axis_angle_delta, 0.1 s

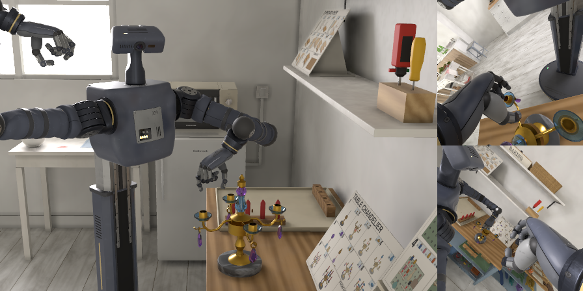R 219 -381 689, 17 30 -94, 47 81 34, 13, tips 18 27 107, 18 67 108, 6 43 74, -10 40 66, -22 39 60. L 394 33 275, 1 2 -100, 54 84 3, 39, tips 15 -10 124, 15 -84 125, 6 -44 74, -10 -41 66, -21 -39 60. Base. Camera 1444 -1076 829, -65 71 -26, 73 68 1

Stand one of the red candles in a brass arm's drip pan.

right position: 0.0 0.1 0.0; rotation: -0.96 -0.22 -0.19 0.1; gripper: 1.3; thumb: 0.0 0.0 0.0; index: 0.0 0.0 0.0; middle: 0.0 0.0 0.0; ring: 0.0 0.0 0.0; little: 0.0 0.0 0.0
left position: -1.9 5.7 -0.8; rotation: -0.69 0.43 0.58 0.9; gripper: 2.6; thumb: 0.0 -0.4 0.0; index: 0.0 0.4 0.0; middle: 0.1 0.0 0.0; ring: 0.0 0.1 0.0; little: 0.0 0.0 -0.1
base: 0.0 0.0 0.0
